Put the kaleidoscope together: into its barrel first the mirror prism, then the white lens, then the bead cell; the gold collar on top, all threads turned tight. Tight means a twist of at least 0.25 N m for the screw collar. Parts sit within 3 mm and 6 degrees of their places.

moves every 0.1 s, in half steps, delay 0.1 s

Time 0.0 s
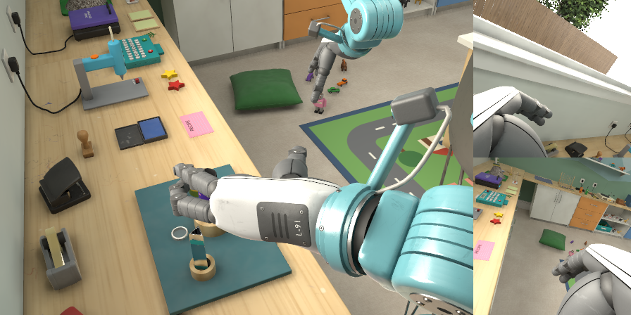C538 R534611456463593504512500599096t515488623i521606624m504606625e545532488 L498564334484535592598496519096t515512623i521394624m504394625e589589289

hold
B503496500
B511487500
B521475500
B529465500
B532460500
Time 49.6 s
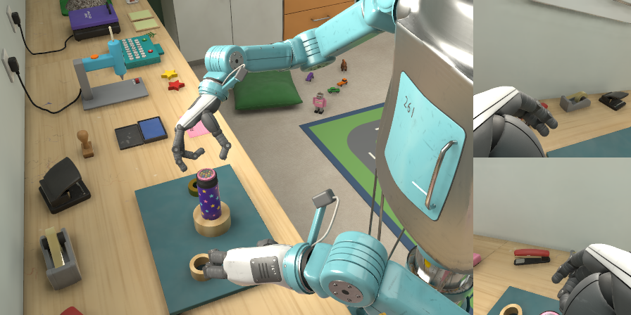C538 R475637428522577440406500465069t517499624i518601624m505563617e541619511 L493634365480564574596500527060t515490625i521415626m504415625e588636312

Rt499494499i505500501
Rt499497499i503500500
hold
hold
R492518521510494505500t500511501i500492501m500494500
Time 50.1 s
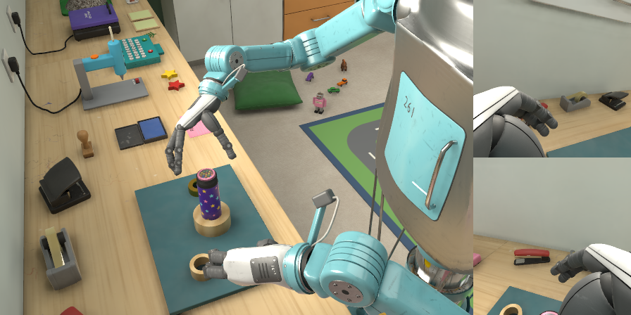C538 R475637428522577440406500465096t515489623i524605624m506605625e541619511 L493634365480564574596500527060t515490625i521415626m504415625e588636312

R484536543522488512500t500516501i500486501m500488500
R480548555527484516500t500515501i500485501m500487500
R480550559529482517500t500507500i500494500m500489500
R479552560531482519500t500503500i500496500m500495500
R479552560531484519500m500497500
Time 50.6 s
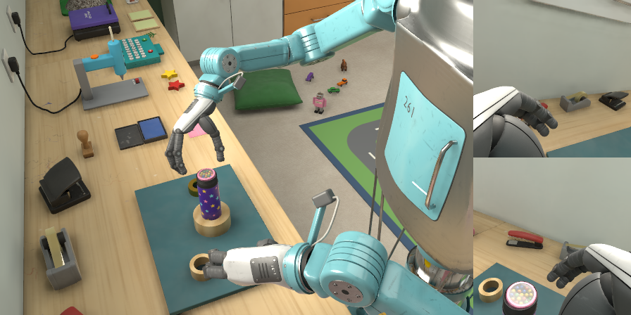C538 R471648441519590460412498453072t515504624i524590625m506591625e541615514 L493634365480564574596500527060t515490625i521415626m504415625e588636312

R481556557531484519500
R483560553531484519500
R485566545531484519500
R490570532529484517500
R494564518526486515500
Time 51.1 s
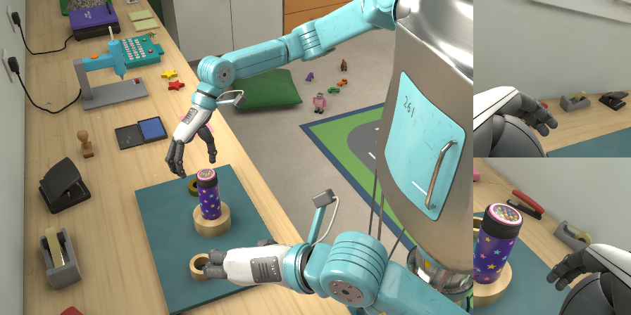C538 R467662454508599486419498441069t515505624i524589625m506589625e542615515 L493634365480564574596500527060t515490625i521415626m504415625e588636312

R498552508519490512500
R499528503510494508500
hold
R500500500
hold
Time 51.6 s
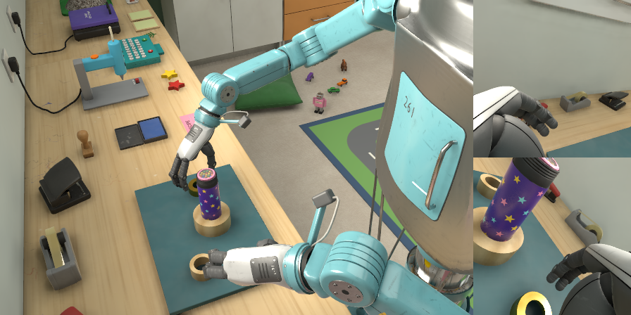C538 R466673458500600500424500435069t515505624i524589625m506589625e542617514 L493634365480564574596500527060t515490625i521415626m504415625e588636312

hold
R500518500
R500536500
R500536500
R500524500500502500500
R500512500
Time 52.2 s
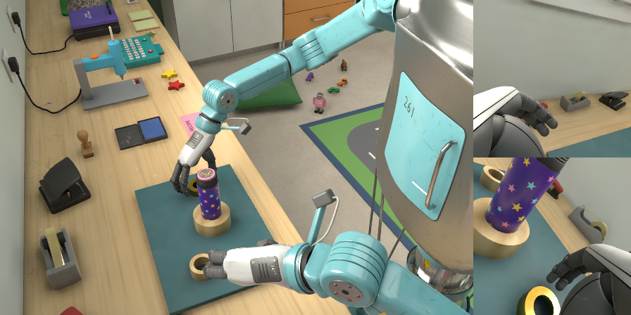C538 R465679458500600500424500435069t515505624i524589625m506589625e543619512 L493634365480564574596500527060t515490625i521415626m504415625e588636312

R500504500
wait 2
Rt500506500i500495500m501495500
hold
Rt500506500i500495500m500495500
Rt500505500i500495500m500495500
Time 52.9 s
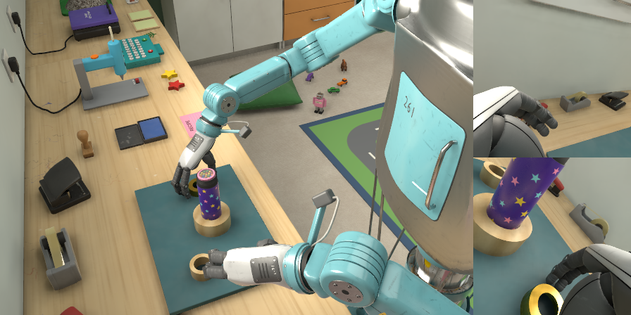C538 R465680458500600500424500435061t515509624i524585625m507586625e543619511 L493634365480564574596500527060t515490625i521415626m504415625e588636312

Rt500504500i500495500m500495500
Rt500504500i500495500m500495500
Rt500504500i500495500m500495500
Rt500499500i501500500m500495500
Rt500504500i500499500m500499500
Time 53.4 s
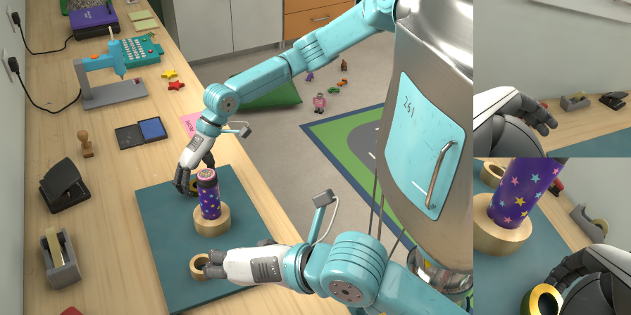C538 R465680458500600500424500435051t515513624i524579625m507578625e543619511 L493634365480564574596500527060t515490625i521415626m504415625e588636312

Rt500512499i499496500m500497499
Rt501521497i499491499m500493498
Rt501520497m500491498
R500494500500498500500t501520496i499489498m499489497 L495508515503500501500
R500480500500496500500 L489520540507500503500
R500470500500488500500 L481534564511500503500
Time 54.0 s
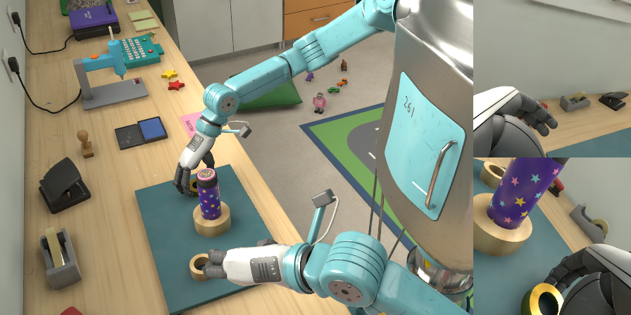C538 R466680458500600500424500435048t515516624i524578625m506579625e543619512 L493634366479564574596500527060t515490625i521415626m504415625e588636312

R500466500500474500500m500490498 L475544581514498503500
R500466500500464500500 L473548590515498505500
R500466500500460500500 L473548592516500507500
R500468500500460500500 L473548592518500506500e487512558
R500468500500460500500 L472548591517498504500e476502536
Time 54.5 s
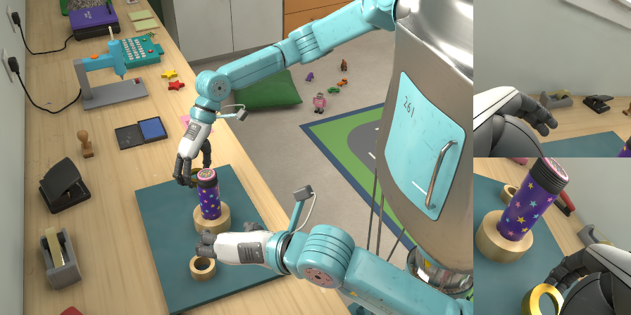C538 R466670458500600500445500417047t515516624i524578625m506578625e538614513 L486646390477552583596500527060t515491625i521415626m504415625e586643332

R500468500500460500500 L472546588515498505500e472500534
R500466500500460500500 L475544584515500505500
R500466500500462500500 L481536571512500504500
R499468498500462500500 L483526553509500504500
R501468497502460499500 L490516532
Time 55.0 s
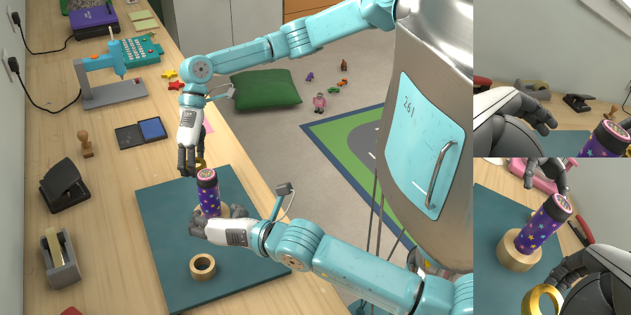C538 R466662458500600500478500403047t515516624i524578625m506578625e532610511 L480657412475540588596500527060t515491625i521415626m504415625e580643343

R502468496502460499500 L496508512503498501500
R501468494500460500500
R503468493500462500500
R504468491500462500500
R503470489500460500500 L500500500
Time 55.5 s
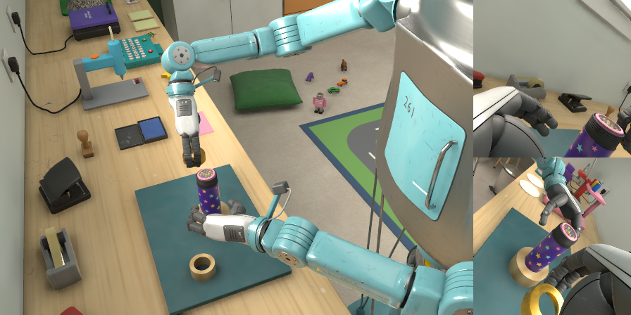C538 R466653456500600500514500401047t515516624i524578625m506578625e524606505 L479658415474538589596500528060t515491625i521415626m504415625e579643345

R504470488502460499500
R506470487502462499500
R507472484500462500500
R506474482500462500500
R506474480500460500500
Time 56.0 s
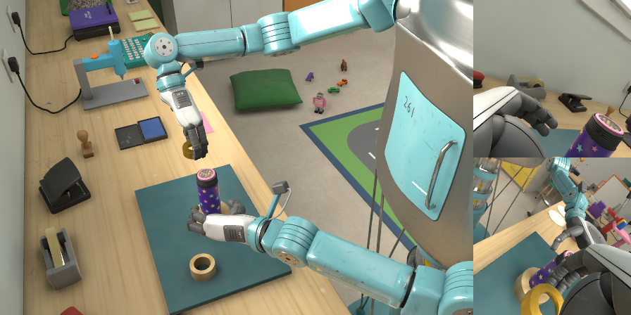C538 R467645453500600500548500412047t515516624i524578625m506578625e517601497 L479658415474538589596500528060t515491625i521415626m504415625e580643345

R506476480500460500500
R508476479500460500500e475474468
R508478476502462499500e476466473
R508480476502462499500e476462473
R508482476500462500500e479462473
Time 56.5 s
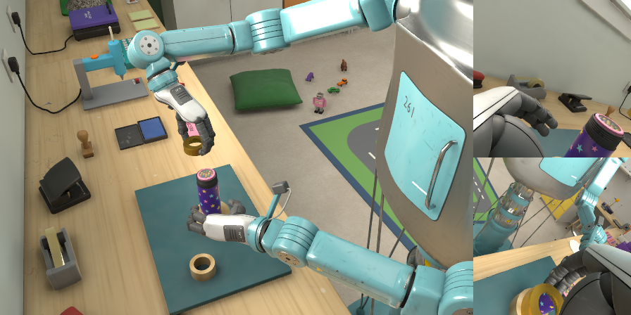C538 R469639447500600500576500435047t515516624i524578625m506578625e510594489 L479658415474538589596500528060t515491625i521415626m504415625e580643345

R509482473500460500500e481464469
R511484472500460500500e482464467
R510488470500460500500e485466465
R510492470500462500500e487468464
R511496469500462500500e487470461
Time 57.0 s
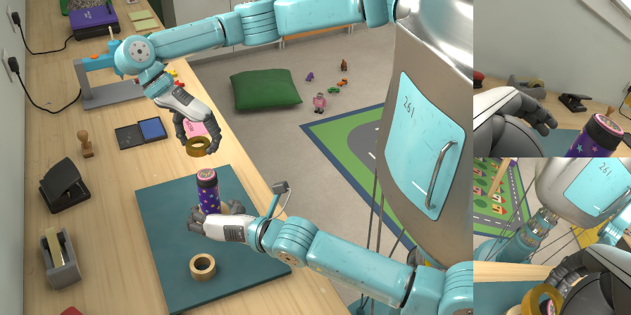C538 R472635440500600500594500467047t515516624i524578625m506578625e505585480 L479658415474538589596500528060t515491625i521415626m504415625e579643345

R511498469500462500500e489472460
R511502469500460500500e491474459
R510508470500460500500e494482457
R508512471500462500500e497486457
R509514473500462500500e500492458
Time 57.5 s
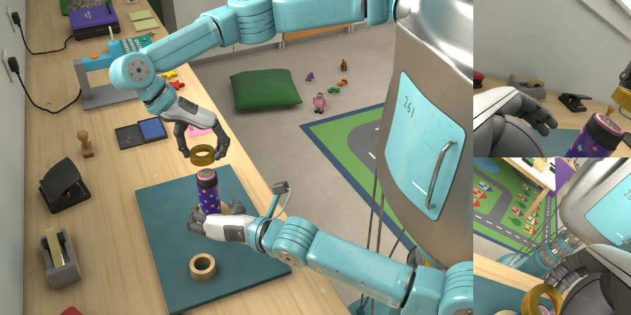C538 R474636432500600500600500502047t515516624i524578625m506578625e503579469 L479658415474538589596500528060t515491625i521415626m504415625e579643345

R507512481500470500500e500498469
R504508491
hold
R500500500
hold
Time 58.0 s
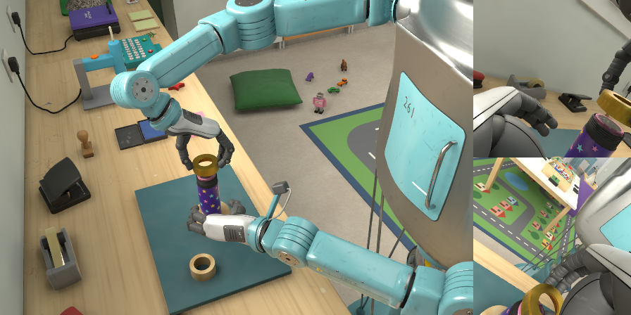C538 R475638429500600500598500519047t515516624i524578625m506578625e503579465 L479658415474538589596500528060t515491625i521415626m504415625e579643345

R500502500 L499502503
R499512503 L492508521500502500500
R498522504 L488516541
R498524504 L485518547e476490529
R498518501 L487518543e473490521
R502514499 L490514532
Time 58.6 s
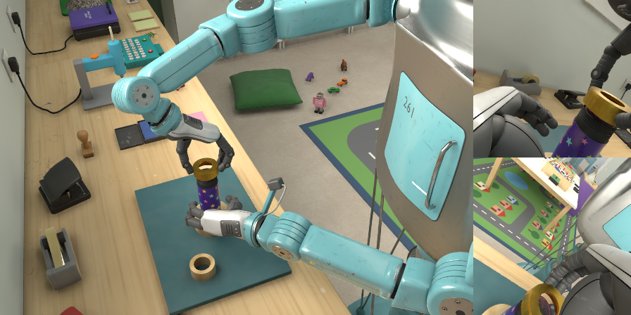C538 R475642429500600500598500518047t515516624i524578625m506578625e503581464 L477661421475538589596500527060t515491625i521415626m504415625e576642350

R502514499t500520497 L494510525
R500508500 L497504514
hold
hold
hold
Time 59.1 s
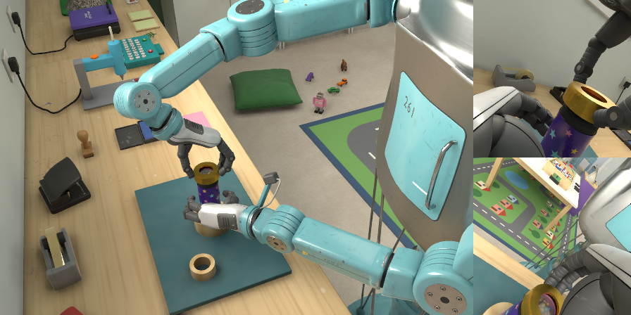C538 R475644429500600500598500518047t515515624i524577625m506578625e504582464 L476663427475538589596500527060t515491625i521415626m504415625e573641353

hold
Lt500496500i500504500m500505500
hold
Rt501519497i499491499m501491498 Lt500496500i500504500m500505500
Lt500496500i500505500m500505500
Rt501518497 Lt500496500i500505500m500505500
R500502500 Lt500496500i500505500m500505500
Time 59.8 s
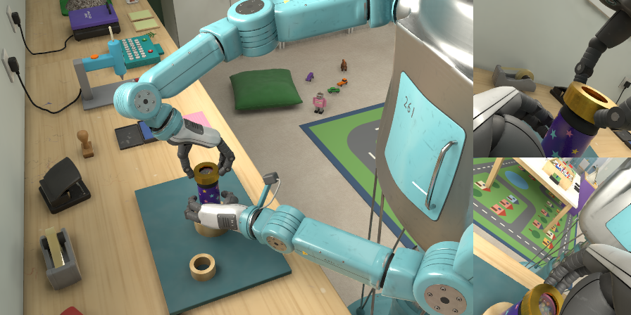C538 R475644429500600500598500518047t515515624i524577625m507578625e504582464 L476663427475538589596500527050t515486625i521420626m504421625e573641353

Lt500496500i500506500m500505500
R502502499500508500500m500492498 Lt500496500i500506500m500502500
R500502500500546500500 Lt500499500i500501500
R500502500500588500500 Lt500493499i500504499m500502499
R498502501500610500500e511508597 Lt501486497i500508498m500505498
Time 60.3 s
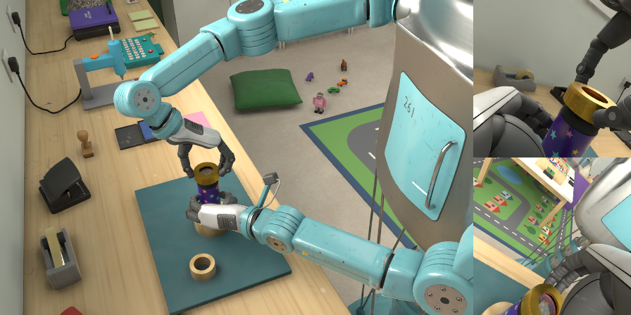C538 R475644429500600500600500506048t514515624i524577625m507578625e504583466 L476663427475538589596500527043t515483625i521426626m504425626e573641353

R498502501500616500500 Lt501482496i500512497m500506498
R500502500500616500500e526504618 Lt501484497
R498502501499616498500 Lt501483497i499513497m500508498
R499502503497618499500e543494610
R499502503497616499500
